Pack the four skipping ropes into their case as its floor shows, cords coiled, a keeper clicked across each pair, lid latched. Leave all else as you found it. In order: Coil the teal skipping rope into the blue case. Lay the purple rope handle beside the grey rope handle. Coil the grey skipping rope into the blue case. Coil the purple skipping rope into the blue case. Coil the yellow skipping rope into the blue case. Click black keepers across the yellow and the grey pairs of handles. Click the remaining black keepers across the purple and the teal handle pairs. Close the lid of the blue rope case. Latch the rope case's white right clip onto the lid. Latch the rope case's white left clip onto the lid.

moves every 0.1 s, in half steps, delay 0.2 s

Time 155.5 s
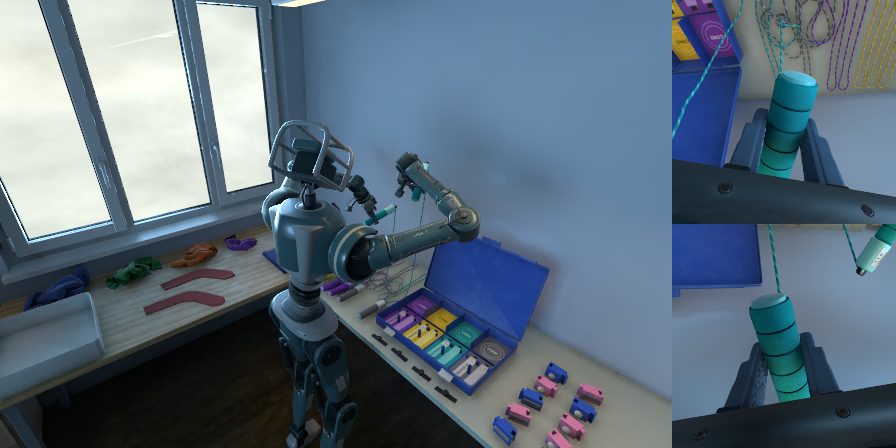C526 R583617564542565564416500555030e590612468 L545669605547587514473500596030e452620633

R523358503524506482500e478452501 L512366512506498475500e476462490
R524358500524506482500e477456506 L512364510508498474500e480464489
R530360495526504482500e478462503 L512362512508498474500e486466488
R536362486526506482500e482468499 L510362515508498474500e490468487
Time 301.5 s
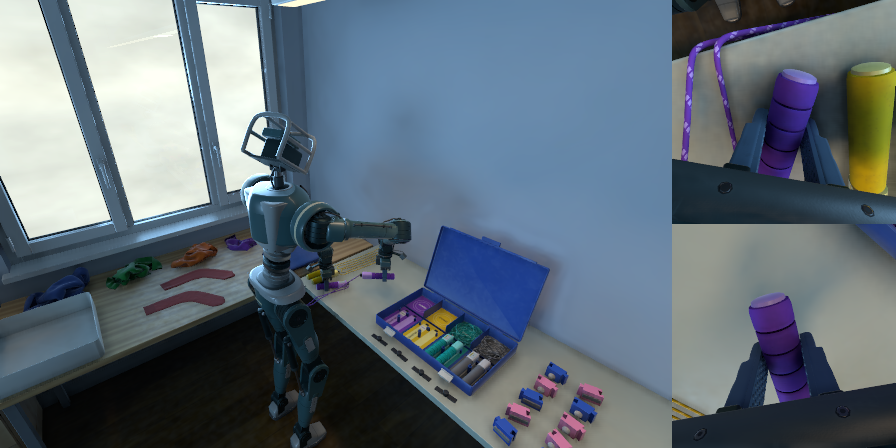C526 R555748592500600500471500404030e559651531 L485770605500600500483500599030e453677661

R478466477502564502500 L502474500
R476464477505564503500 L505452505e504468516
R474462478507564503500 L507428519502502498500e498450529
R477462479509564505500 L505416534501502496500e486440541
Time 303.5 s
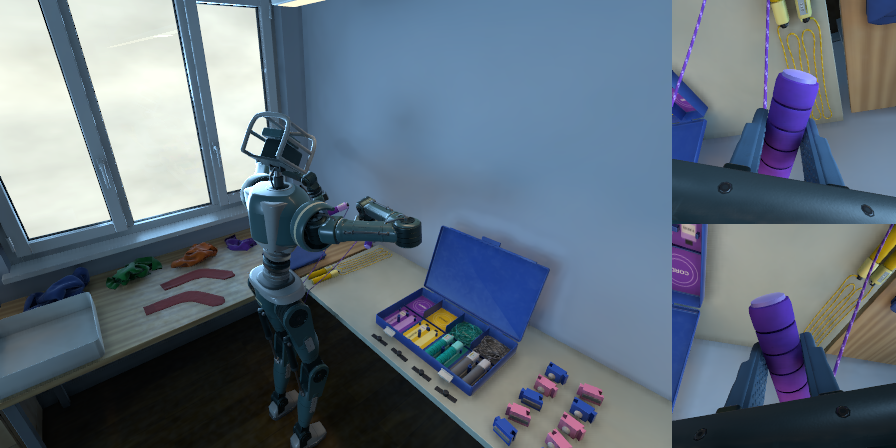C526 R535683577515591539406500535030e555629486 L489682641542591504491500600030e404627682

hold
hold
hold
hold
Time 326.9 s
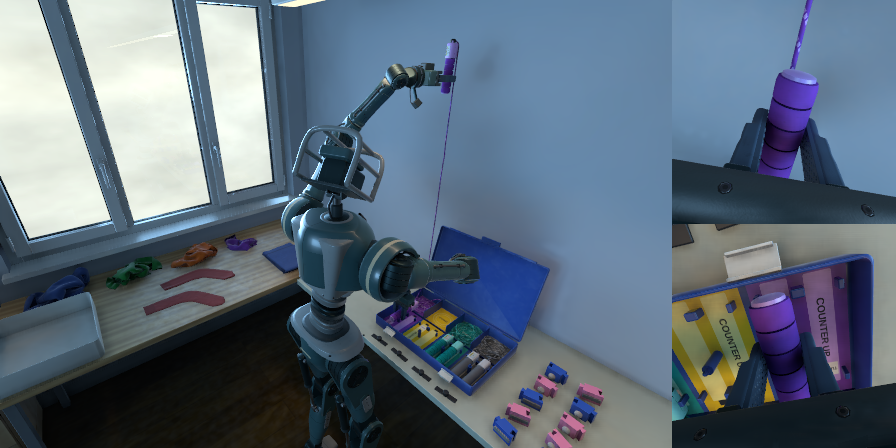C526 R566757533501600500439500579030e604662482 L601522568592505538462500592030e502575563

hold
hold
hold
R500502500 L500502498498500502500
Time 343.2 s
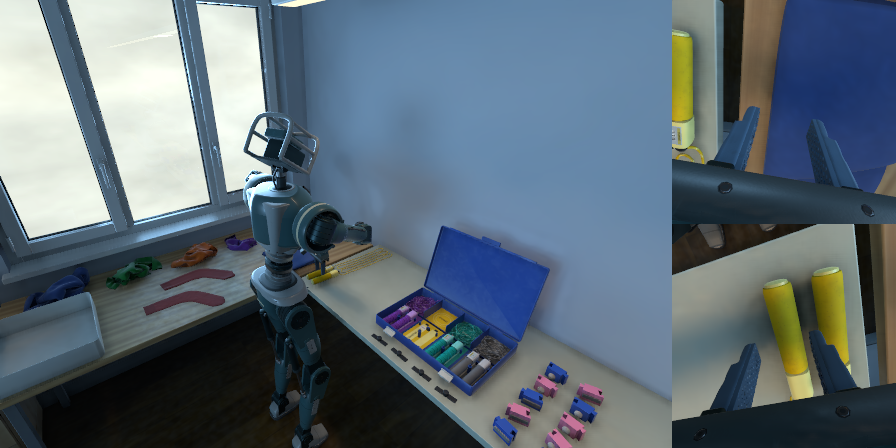C526 R477759619501600500445500583047e525675569 L451747659500600499445501584045e392647677

R498544500
R500540502
R500534502500500502500
R500530500500500502460
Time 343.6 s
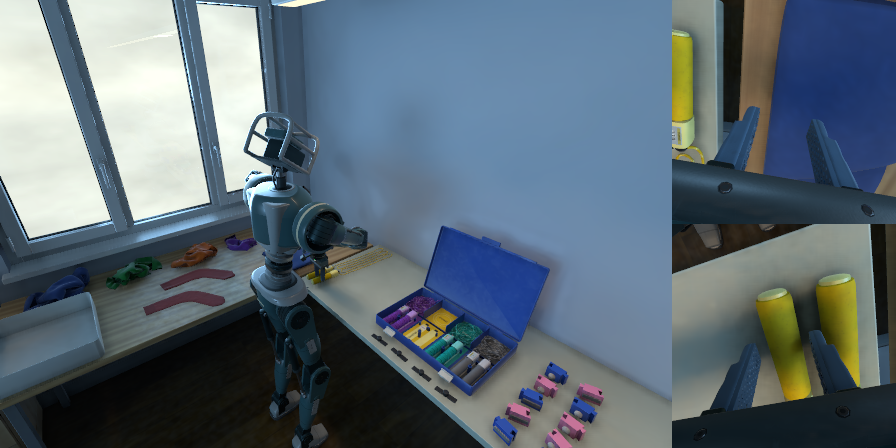C526 R477769620500600500445500583047e520680568 L451747659500600499445501584045e392647677

R500516500500500500460
R500506500500500500460
R500500500500500500464
hold
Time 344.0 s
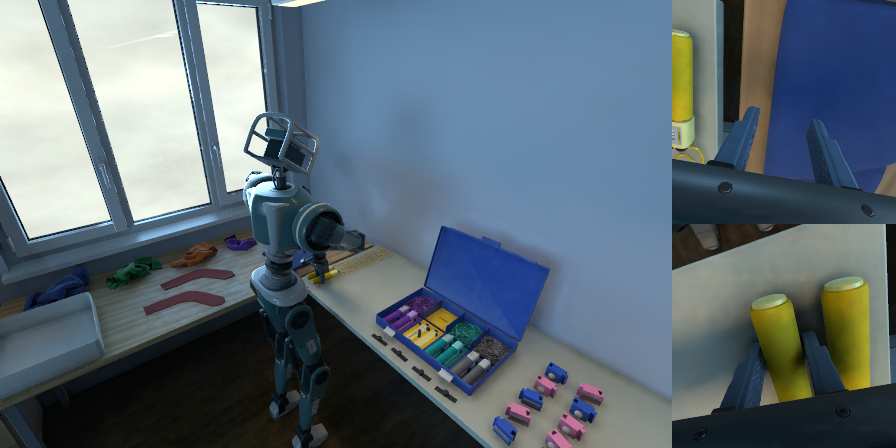C526 R476772620500600500445500583031e518682568 L451747659500600499445501584045e392647677

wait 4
R500498500
R500494500
R500476500e511482506
R504458499500498500500
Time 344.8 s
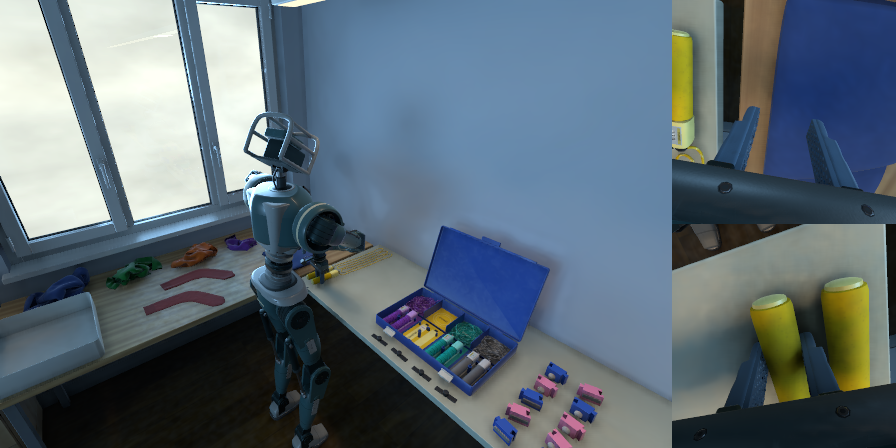C526 R477771620500600500445500583030e519682568 L451747659500600499445501584045e392647677

R523442492500492498500
R546434483502486498500 L502502498
R573436477504478497500 L513504482
R592442470504472497500e583442461 L526508462
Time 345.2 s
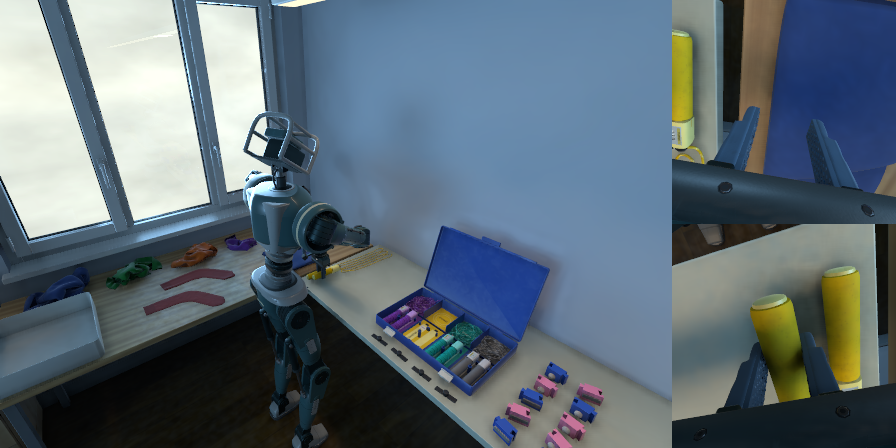C526 R482759618501600501440500580030e528675567 L451747659500600499445501584045e392647677

R602444468501470496500 L541512437
R604444466501468496500 L554518419
R598446467503470495500 L559520412502498500500
R591450472503472495500 L558518414e601544497
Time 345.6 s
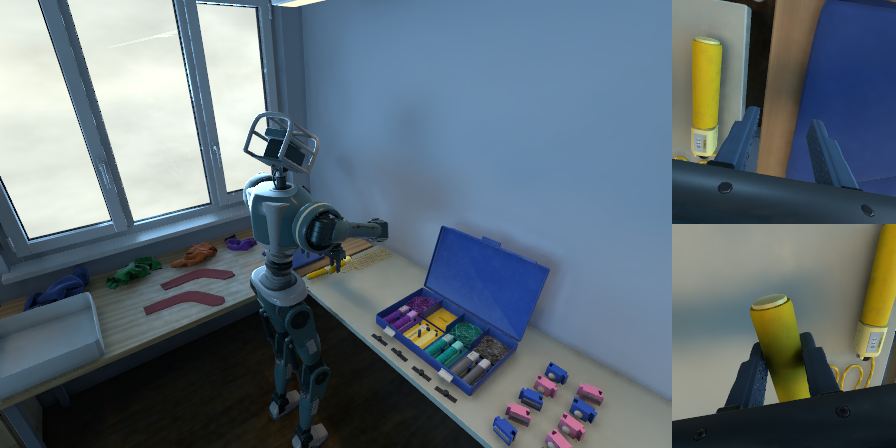C526 R503747611503600504424499565030e545662556 L459750647500600499445501584045e405653679

R569464477502480498500 L546514432
R546476485502486498500 L531510453
R521488493 L515506477
L505502493
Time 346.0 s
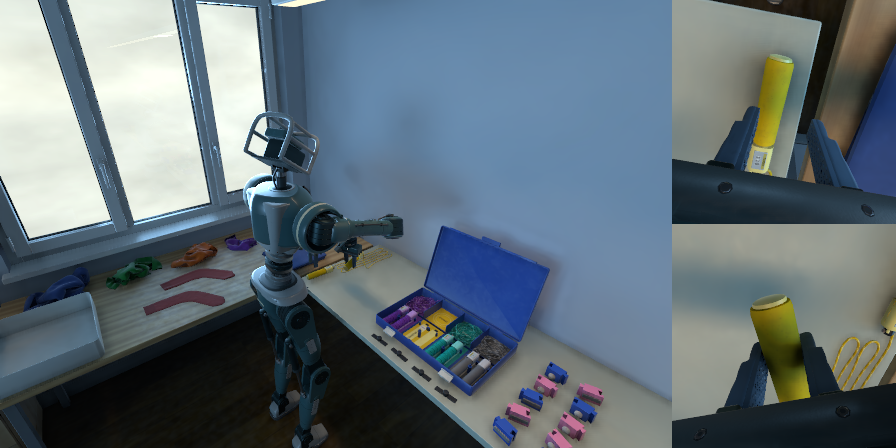C526 R519738606504600507414499551030e555654546 L470753631500600500444500583045e422661678

hold
hold
hold
R500500500
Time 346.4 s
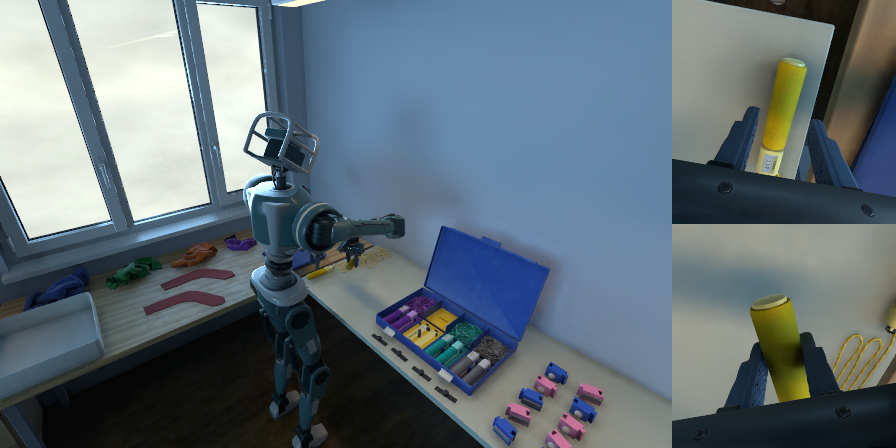C526 R519738606504600507414500551030e555654545 L470753631500600500444500583045e423662678

hold
hold
hold
hold
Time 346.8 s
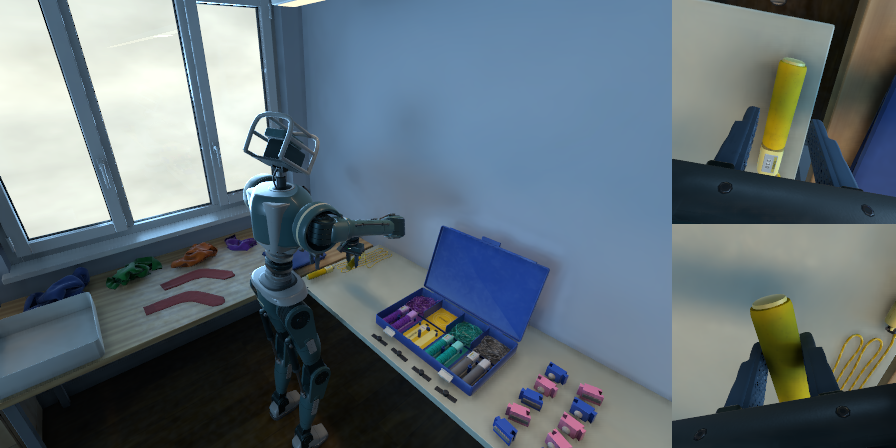C526 R519738606504600507414500551030e555654545 L470753631500600500444500583045e423662678

L500516500
L500534500
L498544498
L498546500
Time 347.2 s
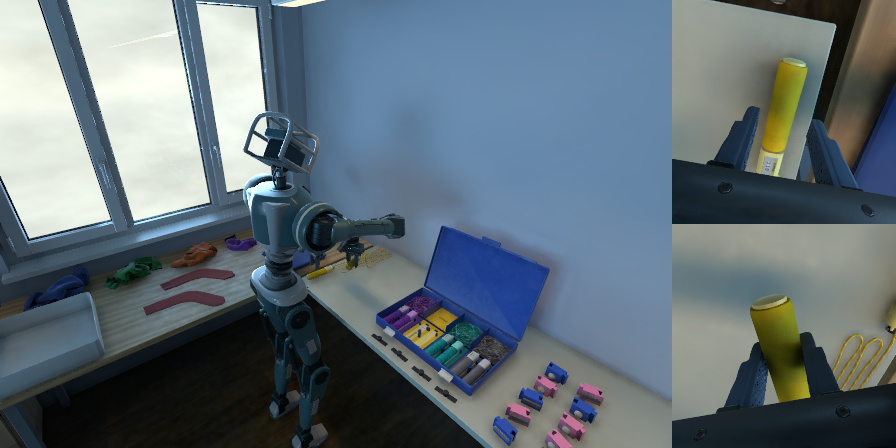C526 R519738606504600507414500551030e555654545 L470757631500600500444500583045e424663677

L500544500
L500538500e515516492
L500534500
L500528500500500500460
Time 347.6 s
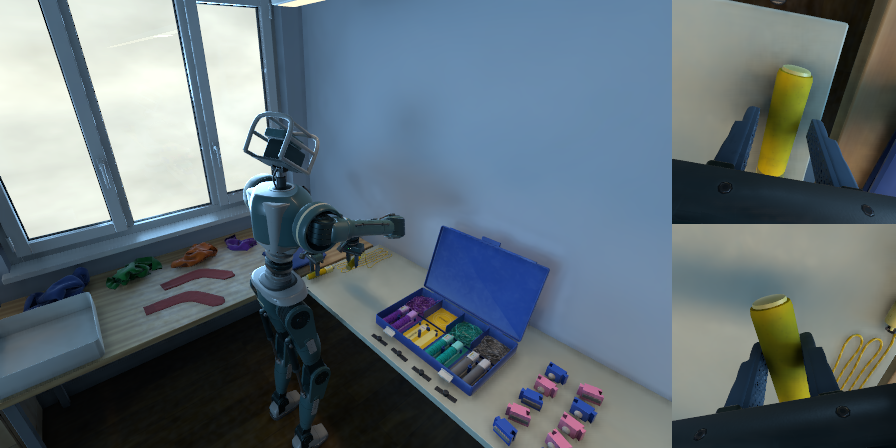C526 R519738606504600507414500551030e555654545 L470766631500600500444500583045e426668675

L498516500500500500460
L500506500498500500460
L502500500500500500466
hold
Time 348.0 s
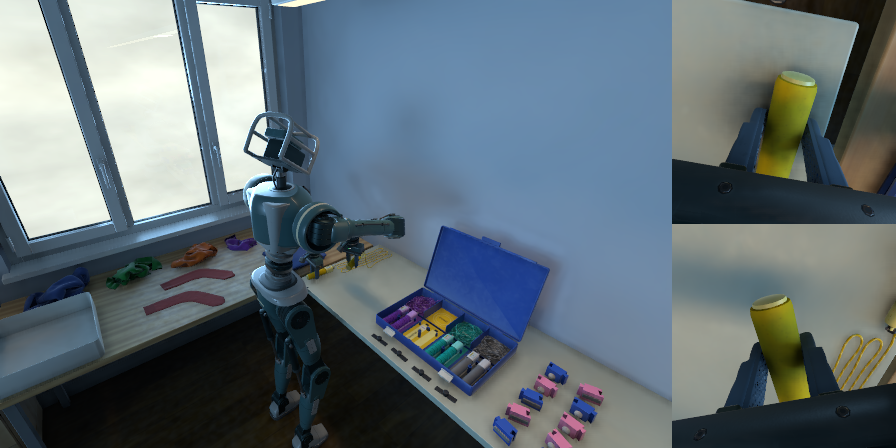C526 R519738606504600507414500551030e555654545 L470770631500600500444500583031e427670674

L500500500
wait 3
L500498500
R502496502 L500494500
R507478505504500497500e504480499 L502474500
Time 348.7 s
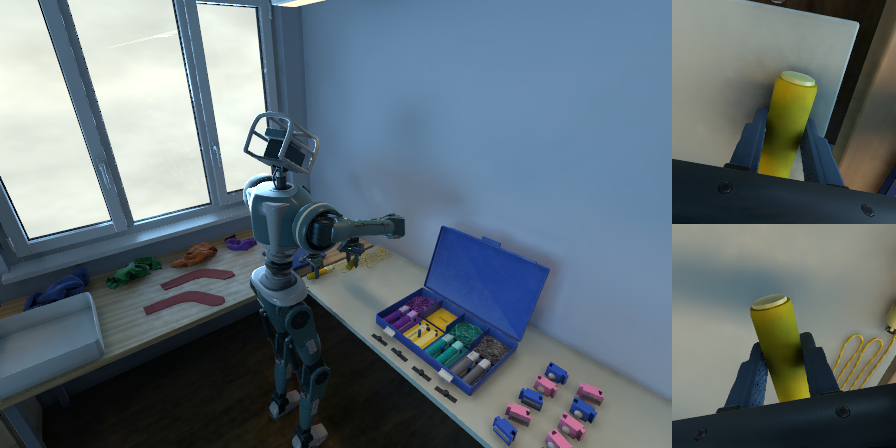C526 R519738606504600507414500551030e555654545 L470770631500600500444500583030e427670674

R514454512507500495500e508466497 L505454503
R525422518511498492500e512450488 L517436516500506500500
R534394525515500490500e515440479 L535424531500514498500
R537376531519500489500e514430476 L558416548501522496500e499468508
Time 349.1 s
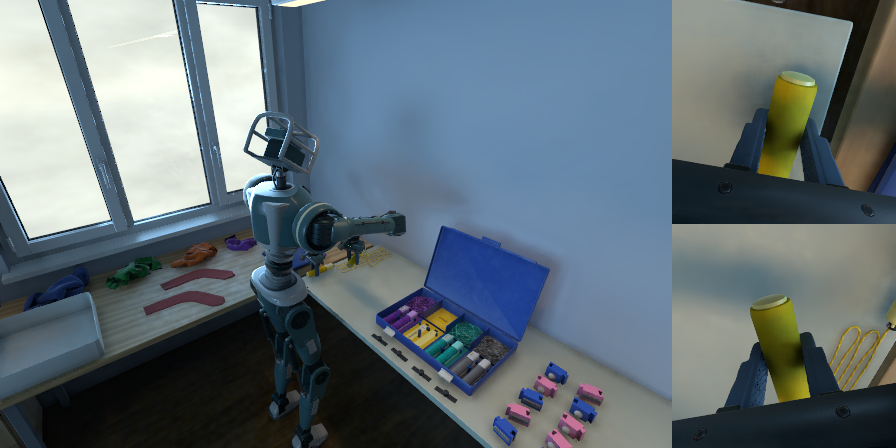C526 R521731608506599511414500551030e557647544 L471763632500600500445500583030e426665676

R535370529521500489500e510428474 L572414562503526493500e506438515
R530366526520500487500e506430473 L573408564503528491500
R530364522520500487500e500432476 L570398560504528489500
R525366518520500487500e499436470 L557390552506518485500
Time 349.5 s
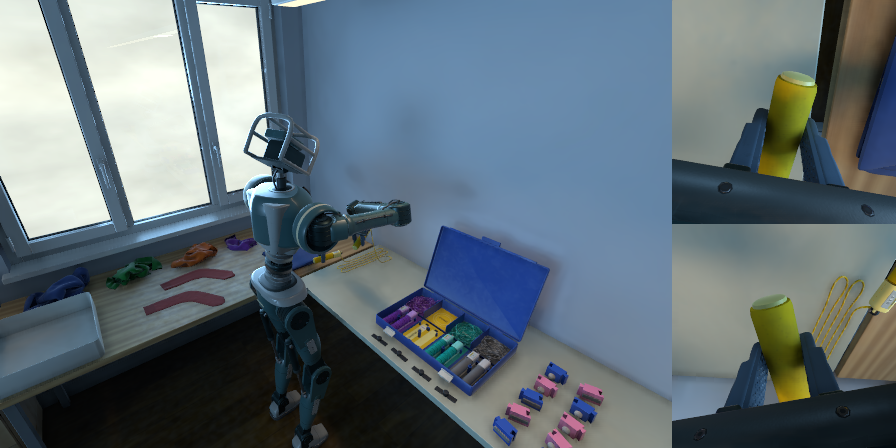C526 R529704614515596525414500551030e559631538 L483744643504600501460501592030e426651680

R519362517522502486500e495434470 L548382547507508479500
R514362512524502486500 L536376539507504477500
R513360508524502486500 L529372530509504476500
R513360508522502486500 L524368525507502477500
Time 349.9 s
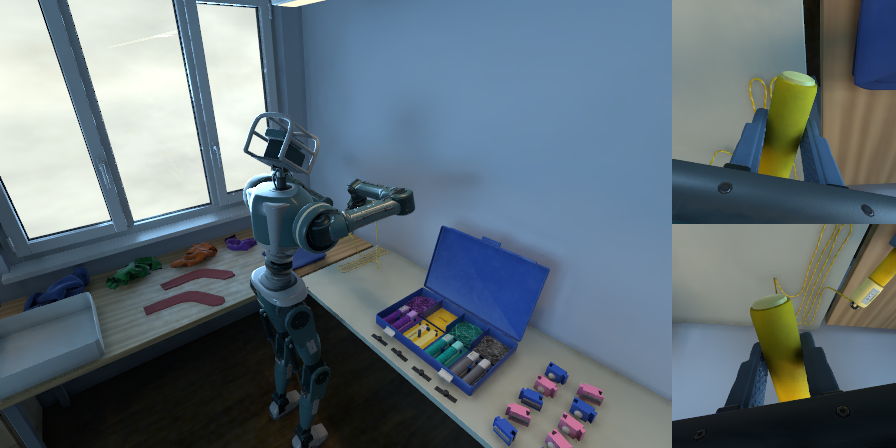C526 R534670618525587542414500552030e558618532 L496716655519598505471501596030e419640681

R513360508522502484500e484442474 L522366523507502479500e457456496
R513360508524502484500e480444475 L519366519507502477500e461458494
R513360506524502486500e480452477 L517368516508498474500e463466494
R515360506522502486500e481456481 L514366514508498474500e467470493
